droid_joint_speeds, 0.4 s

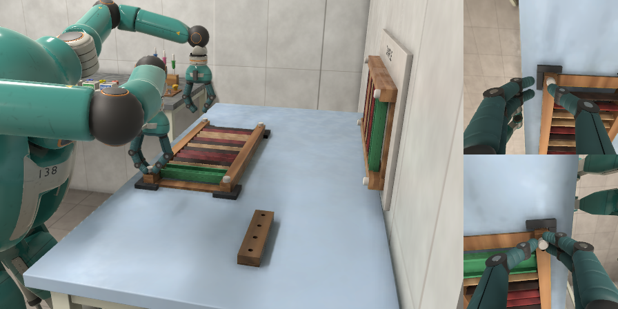R joints 105 14 -70 100 -92 94 108, 307 129 48, -6 0 -100, -100 1 6, 7, tips 0 -12 144, 12 10 145, -12 14 146. L joints 107 130 -104 105 -77 76 -6, 285 599 78, 0 0 -100, 100 -1 0, 20, tips 0 19 146, 12 -18 147, -12 -17 146. Torso joints 433. Base. Camera 724 -796 458, -21 91 -35, 97 23 1

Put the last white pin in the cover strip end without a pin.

[0.08, 0.00, 0.00, 0.10, -0.06, 0.03, 0.12, 0.91, 0.000, -0.006, 0.001, 0.000, 0.006, 0.001, 0.000, 0.005, 0.001, 0.00, 0.00, 0.00, 0.00, 0.00, 0.00, 0.00, 0.85, 0.000, 0.000, 0.000, 0.000, 0.000, 0.000, 0.000, 0.000, 0.000, 0.001, 0.000, 0.000, 0.000]
